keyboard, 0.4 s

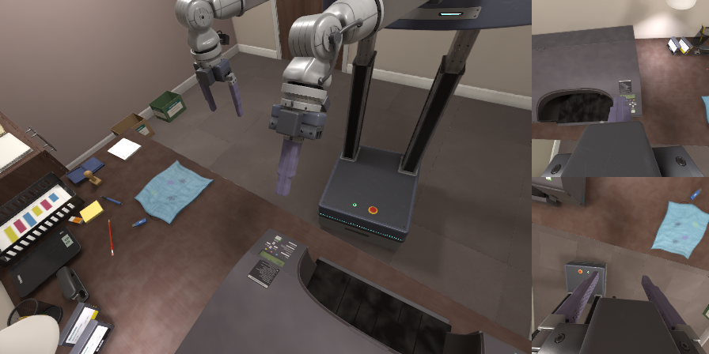R -176 409 591, 0 100 0, -90 0 44, 80. L -25 361 265, -30 80 -52, -86 1 51, 0. Camera 791, -12 77 63, 99 15 0

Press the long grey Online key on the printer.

R> f41 s1 L> a1 f43 s1 i1
